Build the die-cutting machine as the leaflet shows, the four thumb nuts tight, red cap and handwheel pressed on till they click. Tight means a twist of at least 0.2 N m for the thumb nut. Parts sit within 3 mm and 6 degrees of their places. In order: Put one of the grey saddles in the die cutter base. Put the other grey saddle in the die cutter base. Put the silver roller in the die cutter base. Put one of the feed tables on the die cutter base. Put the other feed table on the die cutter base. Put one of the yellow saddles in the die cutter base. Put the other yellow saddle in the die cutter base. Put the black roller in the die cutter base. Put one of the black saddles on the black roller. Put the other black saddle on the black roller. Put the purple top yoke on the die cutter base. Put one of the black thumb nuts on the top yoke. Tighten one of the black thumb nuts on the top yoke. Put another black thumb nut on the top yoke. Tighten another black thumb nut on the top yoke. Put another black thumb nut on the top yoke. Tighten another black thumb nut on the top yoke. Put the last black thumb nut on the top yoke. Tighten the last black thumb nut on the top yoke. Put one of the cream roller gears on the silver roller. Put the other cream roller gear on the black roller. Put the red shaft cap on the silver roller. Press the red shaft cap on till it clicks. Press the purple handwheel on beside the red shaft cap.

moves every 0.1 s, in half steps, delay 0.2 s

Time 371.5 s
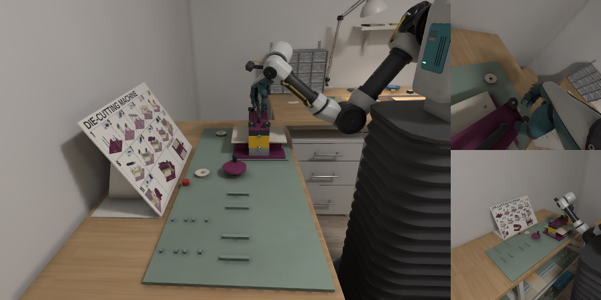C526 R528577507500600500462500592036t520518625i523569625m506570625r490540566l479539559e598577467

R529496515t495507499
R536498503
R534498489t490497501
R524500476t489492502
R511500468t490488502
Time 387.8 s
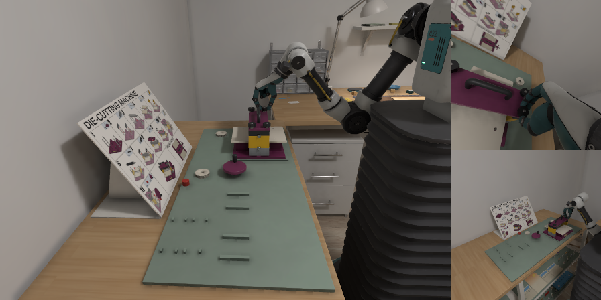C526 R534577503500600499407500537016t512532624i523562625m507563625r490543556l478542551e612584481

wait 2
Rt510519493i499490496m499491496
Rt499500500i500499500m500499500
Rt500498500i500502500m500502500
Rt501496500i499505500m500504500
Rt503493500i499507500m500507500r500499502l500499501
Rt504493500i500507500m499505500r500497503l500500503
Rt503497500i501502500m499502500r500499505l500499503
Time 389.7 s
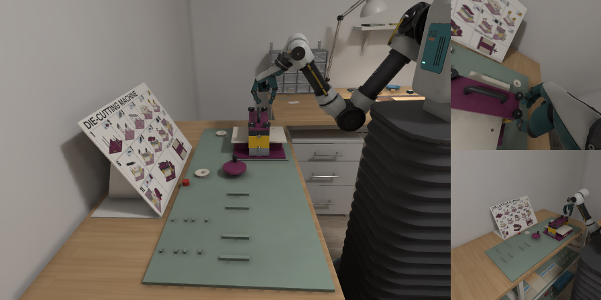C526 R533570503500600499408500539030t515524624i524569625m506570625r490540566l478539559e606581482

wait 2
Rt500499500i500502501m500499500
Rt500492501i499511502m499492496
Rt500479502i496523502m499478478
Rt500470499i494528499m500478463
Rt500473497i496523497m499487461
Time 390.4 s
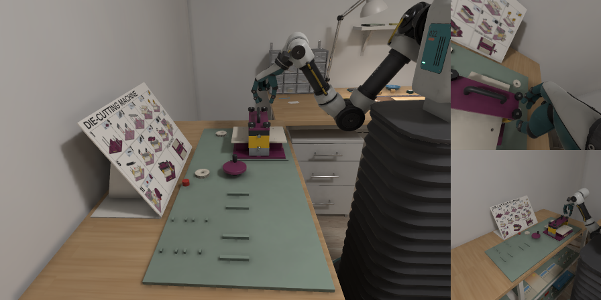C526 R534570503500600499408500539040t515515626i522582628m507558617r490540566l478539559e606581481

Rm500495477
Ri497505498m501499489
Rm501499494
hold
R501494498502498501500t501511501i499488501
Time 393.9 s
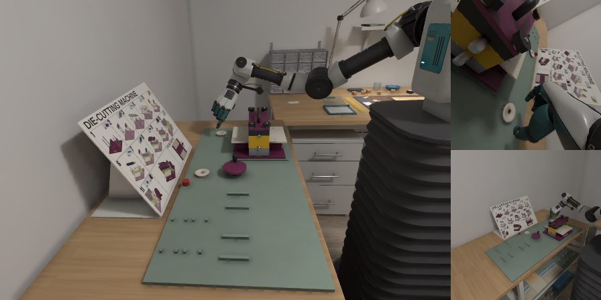C526 R490597516459591510475500403039t515509624i515583625m506543575r490540566l479539559e585556502

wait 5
R504504498500498500500
R504512498500494500500
R501524498500492500500
R501530498500492500500
R503532497
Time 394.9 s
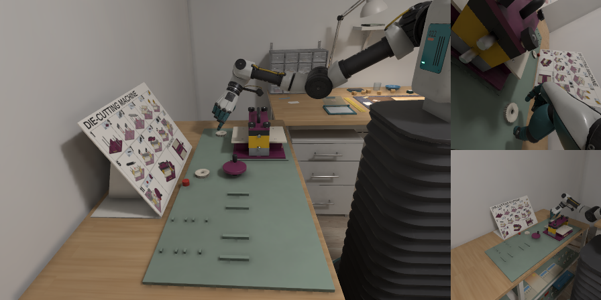C526 R490599516459591509478500403039t515509624i515583625m506543575r490540566l479539559e583554502

R503524497
R503514497
R504506498
hold
hold
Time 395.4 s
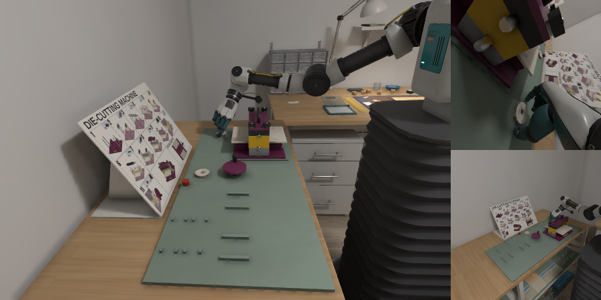C526 R490607516459591508480499402039t515509624i515583625m506543575r490540566l479539559e582552501

hold
hold
Ri499501500
hold
Rt501500500
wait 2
Rt501505500i501494500
hold
Ri500495500
Rt501504500i500495500
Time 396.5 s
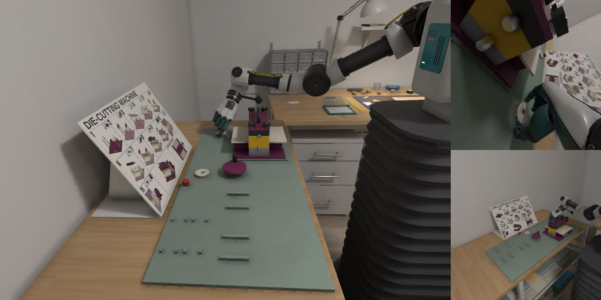C526 R490607516459591508480500402035t514512624i515580625m506543575r490540566l479539559e582552501

Ri500495500
Rt501504500i500496500
Rt501504500i500496500
Rt501505500i500496500
Ri500496500
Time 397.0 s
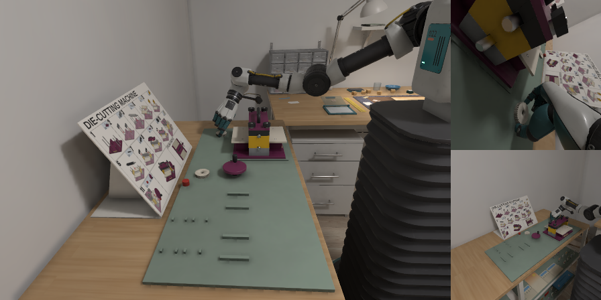C526 R490607516459591508480500402029t514515624i515575625m506543575r490540566l479539559e582552501

Ri501496500
Rt502515498i502486497m500500497r500500498l500500498
Rt502526494i503476493r500500497
R504492498t503528493i504473492m500500497r500500497l501500497
R505484497t503529492i504472491m500500497r500500497
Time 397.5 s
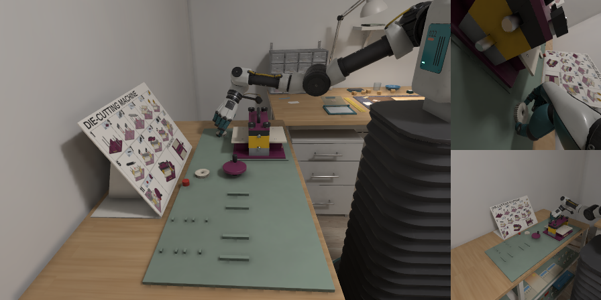C526 R490607516459591508480500402025t514518624i515572625m506544572r490540564l478539558e582552501

R511470499497504497500m500500497r500500497l501501498
R523458503491508492500t502521496i502479495m500500497r500500497l501501498
R538456507485512490500t501512498i501487497m500500497r500500497l500500498
R551460510480516487500t501514498i501485497m500500497l500500498
R560470512477520481500t501517497i501482496m500500497r500501497l500500498
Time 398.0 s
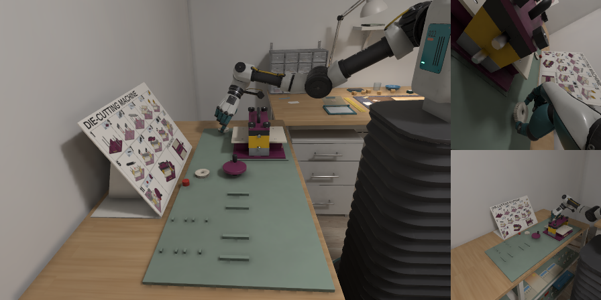C526 R495600517463593504475495403024t515518624i516572625m507544568r490540560l479540554e587556504

R561480513474520482500t502521496i502480495m500500497l500501498
R561492510474520482500t502524495i503477494m500501498
R561500510474520482500t502526493i504475492m500501498r499501499l500501499
R560504512474520482500t502529492i504472491m500501499l500501499
R563506514474522482500r500501499
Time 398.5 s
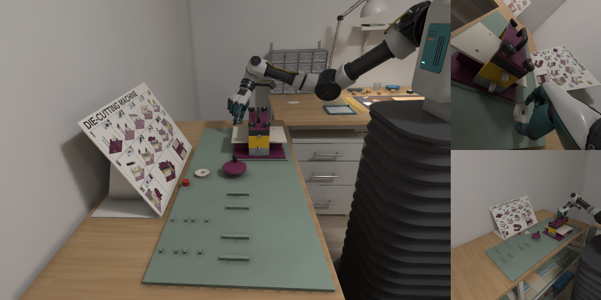C526 R511597520479597488456480413025t515518624i515572625m507544563r490541557l478541552e601561516

R560504512474522482500t501525494i504475493r500502499
R558504511475520480500t501521495i504478494
R547504509475520480500t500513498i503486497m500500499
R533504506474520482500t500512498i502487497
R519502502474520482500t500513498
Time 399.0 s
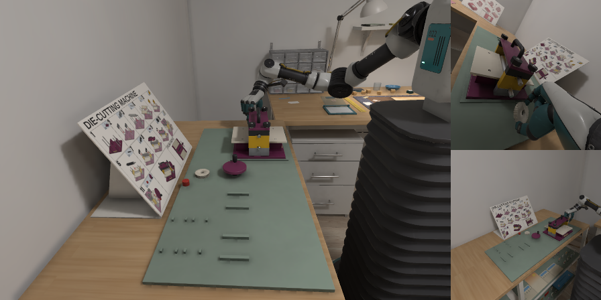C526 R526599523492595469435471429025t515518624i515572625m507545563r490543556l478542551e617561526

R508500499474522482500
R501498498474522482500
R501498498475520480500
R500498497477520481500
R501498496475522483500
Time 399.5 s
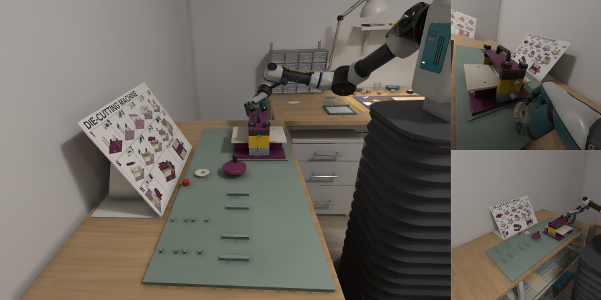C526 R529599523500585448418470451026t515518624i515572625m507545562r490543556l478542551e619560528

R501498498474522482500
R501498498474520482500
R503500497475520483500
R504500495477520481500
R503498497477522481500
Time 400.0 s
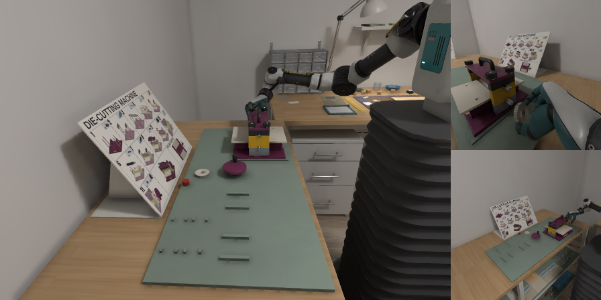C526 R528599522502570429406476474026t515518624i515572625m507545562r490543556l478542551e620561528

R501498496474522482500
R503500497474520482500
R503500497475520480500
R502500494477520481500
R503500493480518487500
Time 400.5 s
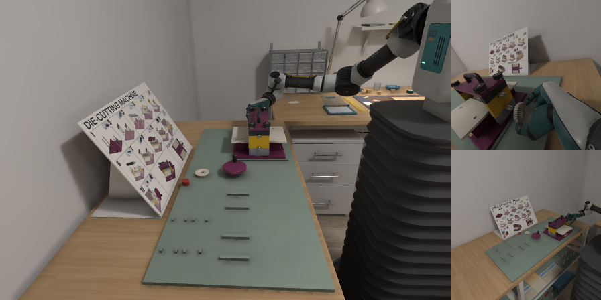C526 R528599521498552415400491497026t514518624i515572625m507545562r490543556l478542551e624562528

R502498491485514490500
R502498491491508492500
R501496493495504496500
hold
hold
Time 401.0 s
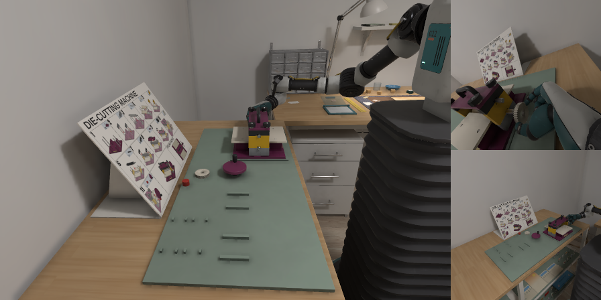C526 R528600519493542409400500508026t514518624i515572625m507545562r490543556l478542551e627563529

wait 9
R500496490500500503500
R499496482501500506500
R500496477499500507500
R499496476
R499496479500500503500
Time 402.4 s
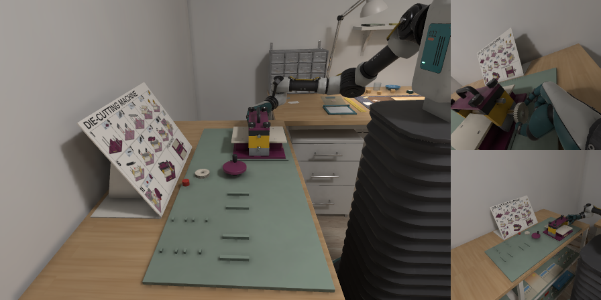C526 R528600517491542410400497508026t514518624i515572625m507545562r490543556l478542551e629564528

R501496483
R502496488
R499496492
hold
R503496497
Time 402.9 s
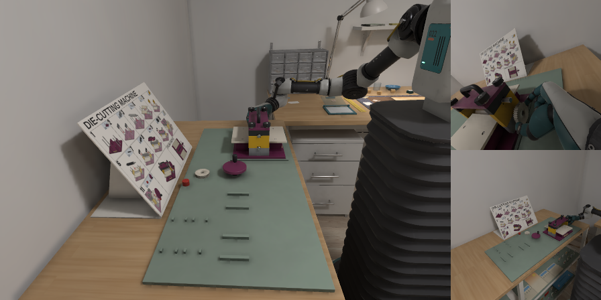C526 R528599513491541409400496508026t514518624i515572625m507545562r490543556l478542551e630565527

hold
hold
R501498493
R500498487
R501496483
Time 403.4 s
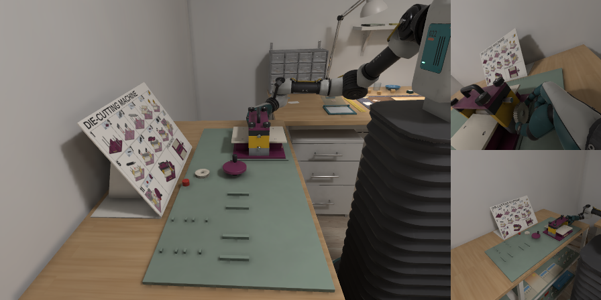C526 R528599513491541409400496508026t514518624i515572625m507545562r490543556l478542551e630565527

R499496482
R500496484
R500496490
R501496493
hold
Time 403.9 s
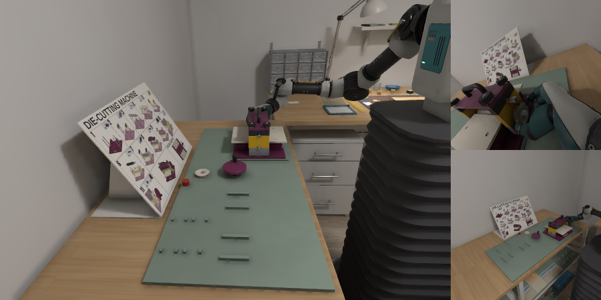C526 R527600509491541409400496508026t514518624i515572625m507545562r490543556l478542551e631566526

hold
hold
Rt500507499i501494499
Rt499500500i500499500
Rt500498500i500502500
Rt500496500i500504500
